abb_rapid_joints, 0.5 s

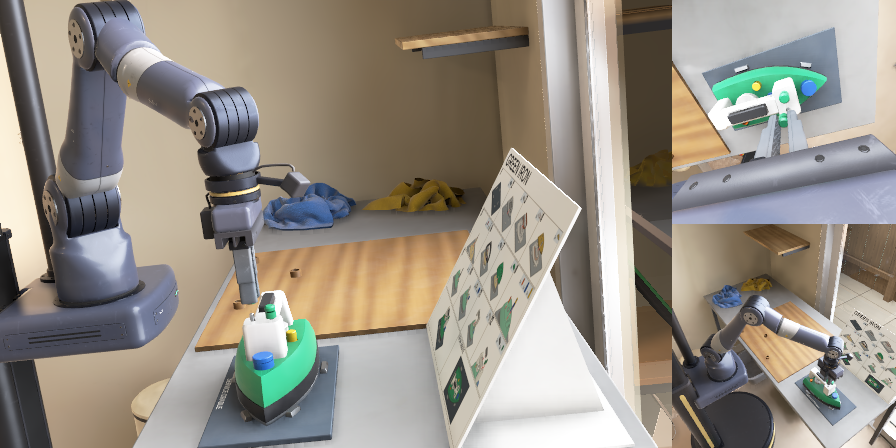R joints 51 46 60 0 75 -51, 407 -435 953, 0 1 -100, 0 -100 -1, 13. Torso joints 467. Base. Camera 591 -1496 1269, -6 97 -22, 99 3 -12
MoveAbsJ [51.4,46.0,59.7,0.0,74.6,-51.2], vmax, fine, tool0;
g_MoveTo 12.8;
Set_torso [467.3];
Set_base [0.0,0.0,0.0];

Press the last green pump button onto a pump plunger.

MoveAbsJ [51.8,47.0,58.8,-0.1,74.3,-51.5], vmax, fine, tool0;
g_MoveTo 0.0;
